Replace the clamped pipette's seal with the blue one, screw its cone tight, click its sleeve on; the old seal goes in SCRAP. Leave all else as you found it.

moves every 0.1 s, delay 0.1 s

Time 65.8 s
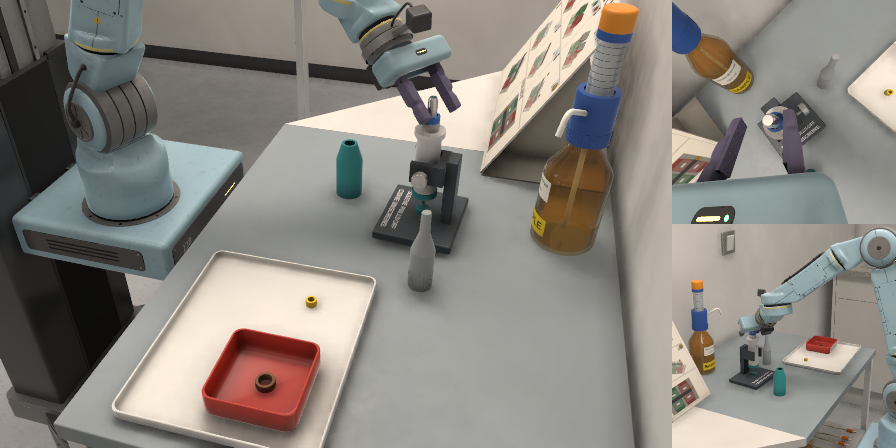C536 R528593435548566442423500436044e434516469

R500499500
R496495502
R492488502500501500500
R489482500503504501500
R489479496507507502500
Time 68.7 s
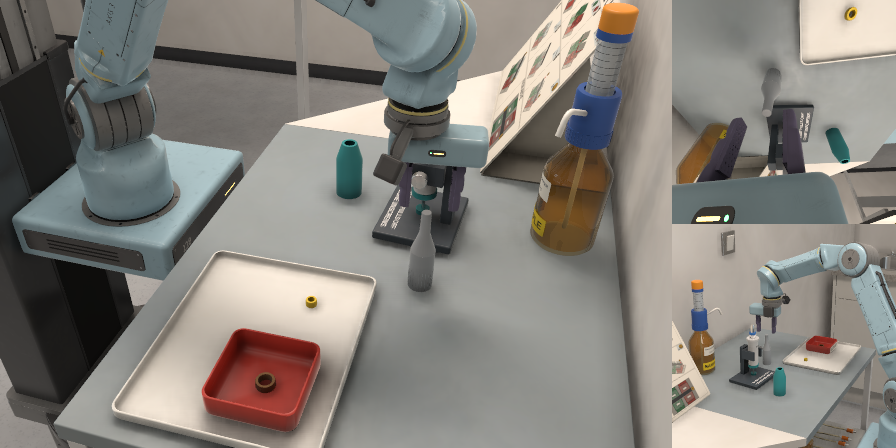C536 R520605405500600500401500516044e448532437

R500500500500500500500
hold
R500501500
R500509500
R500518500e501505492
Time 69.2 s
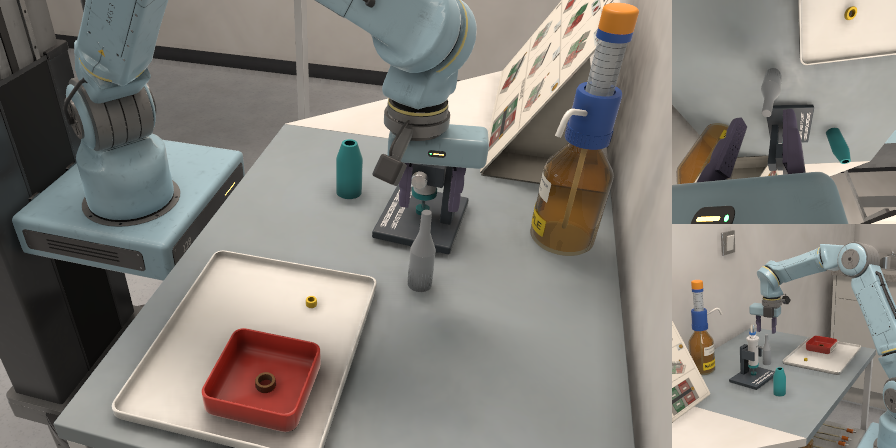C536 R520606405500600500401500516044e448532437

R501526500
R501531500
R502528501
R502522500
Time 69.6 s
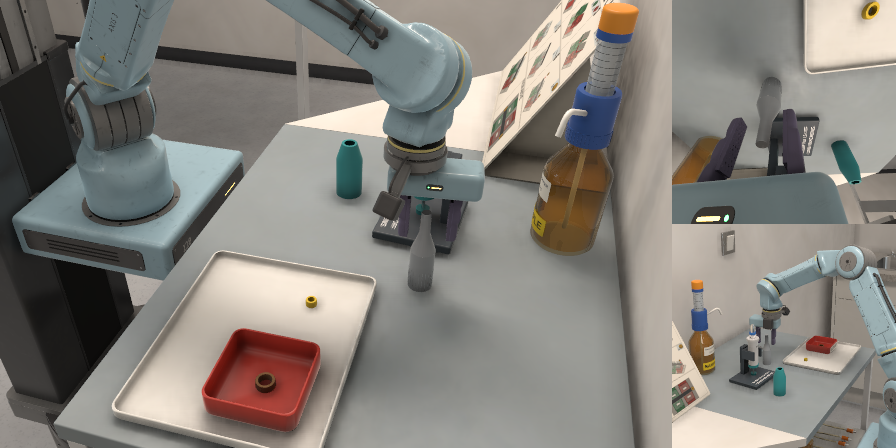C536 R520618405500600500401500516044e450535433

R502515500
R502508499
R501504499
R500501500
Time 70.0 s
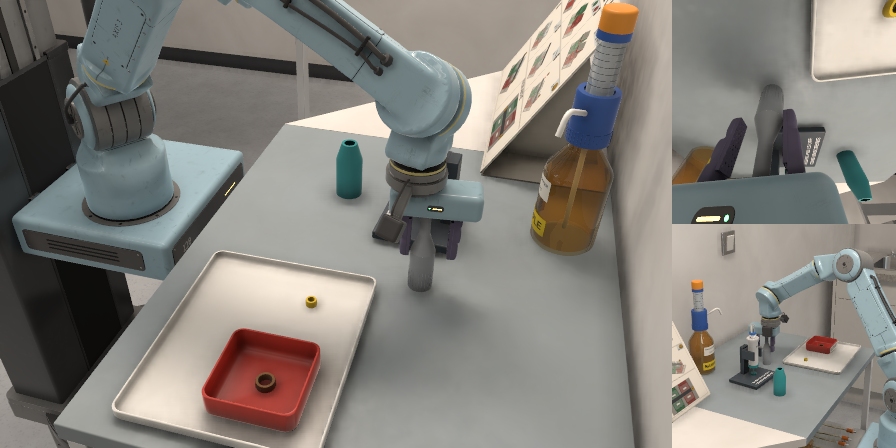C536 R521623405500600500401500516044e452537432

hold
hold
R500500500500500500460
R500500500500500500460
